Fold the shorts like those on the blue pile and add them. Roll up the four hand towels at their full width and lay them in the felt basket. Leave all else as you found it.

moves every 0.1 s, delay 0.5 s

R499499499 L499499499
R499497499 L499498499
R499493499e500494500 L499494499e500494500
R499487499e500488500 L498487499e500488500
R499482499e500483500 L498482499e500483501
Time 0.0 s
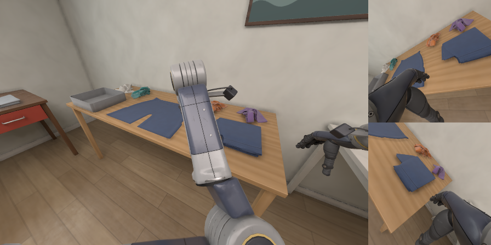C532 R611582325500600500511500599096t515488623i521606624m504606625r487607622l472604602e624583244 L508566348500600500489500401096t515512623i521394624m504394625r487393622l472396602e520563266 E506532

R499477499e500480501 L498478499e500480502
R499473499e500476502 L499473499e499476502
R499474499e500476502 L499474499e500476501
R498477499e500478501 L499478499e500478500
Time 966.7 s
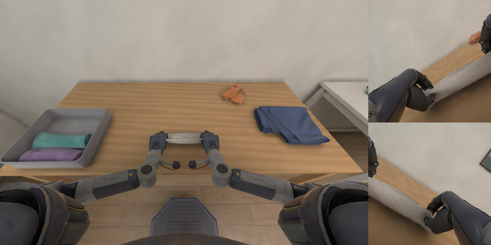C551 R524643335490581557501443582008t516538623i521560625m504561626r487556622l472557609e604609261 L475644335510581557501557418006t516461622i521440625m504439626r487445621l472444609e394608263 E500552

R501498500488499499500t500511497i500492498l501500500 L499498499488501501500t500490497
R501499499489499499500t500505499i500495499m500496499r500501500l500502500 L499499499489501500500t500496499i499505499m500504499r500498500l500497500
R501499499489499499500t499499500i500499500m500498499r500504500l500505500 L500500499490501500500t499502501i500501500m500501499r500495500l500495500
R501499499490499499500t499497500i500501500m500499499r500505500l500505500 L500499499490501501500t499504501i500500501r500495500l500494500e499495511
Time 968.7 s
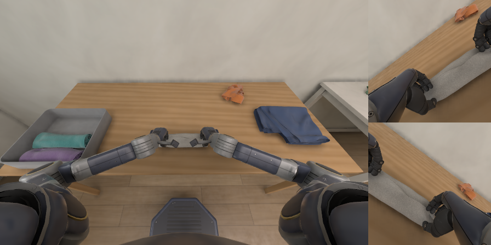C551 R525643333491599507496492600026t514527624i521568625m505568625r487567622l472569609e604602274 L474643333509599507495508400026t515472624i520432625m504432625r487433621l472431609e394602276 E500552

R500494502501500500500t501499500i500499500m500499500r500501500l500501500 L500494502501500500500t500501500i500501500l500499500
R500493506498500500500 L500493506498500500500
R500492509497500500500i500501500m500501500r500502500l500502500 L500492509497500500500t500502500i500499500r500499500l500498500
R500492509497500500500t500499500 L500492509497500500500
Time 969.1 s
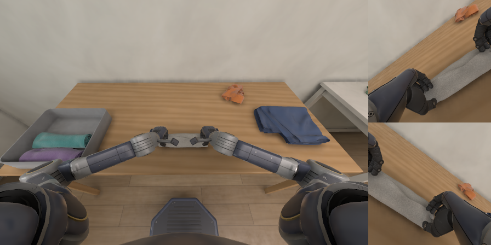C551 R525641333491599506496493600026t514527624i521568625m504568625r487567622l472569609e604601275 L474641333509599507495507400026t515473624i521432625m504431625r487433621l472431609e394601277 E500552

R500493506498500500500 L500493506497500500500
R500496502 L500496502
hold
hold
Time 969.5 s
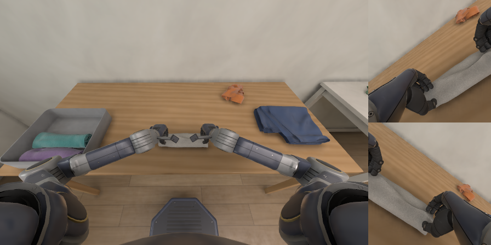C551 R525638335491599506496494600026t515526625i521567625m504567625r487567622l472569609e604601277 L474638335509599506495506400026t514473624i521433625m504432625r487433621l472431609e394600279 E500552

hold
hold
R498499498499500500500t500493500i500507500m500508500r500507500l500507500 L502499499t501507500i500492500m500492500r500492500l500493500
R497499497t500496500i500504500m500504500r500504500l500504500 L503499499t501504500i500495500m500495500r500495500l500495500
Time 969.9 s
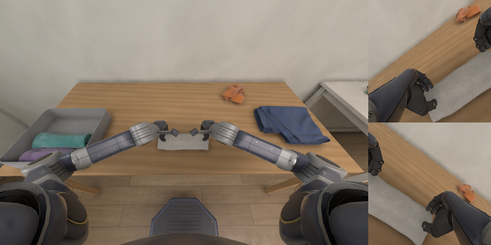C551 R525636337491600503496497600027t515526625i521568625m504568625r487569622l472570609e603599280 L474636337509600502495503400028t514475624i521432625m504432625r487432621l472429609e395598282 E500552

R498499497t500489500i500511500m500511500r500511500l501511500 L502499499499500500500t500512500i500488500m500488500r500488500l501490500
R499500498499499499500t500497500i500503500m500502500r500502500l501503500 L501500498t500503500i500497500m500497500r500497500l500497500
Rt500490500i500510500m500510500r500510500l501509500 Lt500510500i500490500m500490500r500490500l500490500
R500500499500500500500t500487500i500513500m500513500r500513500l500512498 Lt500513500i500488500m500488500r500488500l500489499
Rt500487500
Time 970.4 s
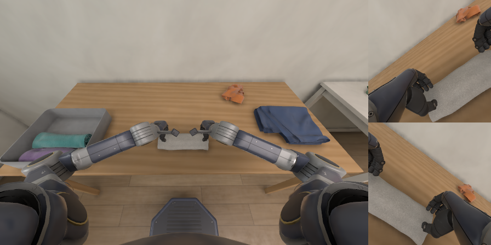C551 R524636337491600502496497600034t515523625i521571625m504571625r487572622l472574610e603599280 L475636337509600502495503400034t515478624i521429625m504429625r487428621l472426609e395598282 E500552

hold
hold
Rl500501500
Rt500498500i500502500m500502500r500502500l500502500 Lt500502500i500498500m500497500r500497500l500498499
